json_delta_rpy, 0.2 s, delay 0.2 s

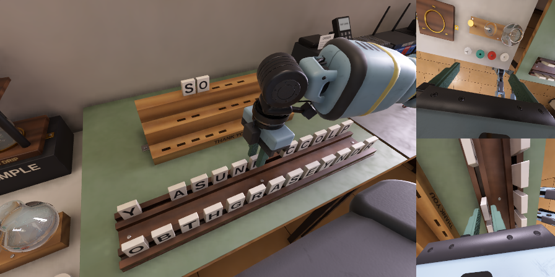R 414 -262 921, 1 0 -100, -100 1 -1, 24. L 402 381 1118, 0 0 -100, 0 -100 0, 110. Base. Head -24 46. Camera 195 -33 1292, 63 -28 -72, -41 -91 0

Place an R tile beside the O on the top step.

{"right": {"position": {"x": -0.1, "y": -0.4, "z": -2.0}, "grip": 0.00}}
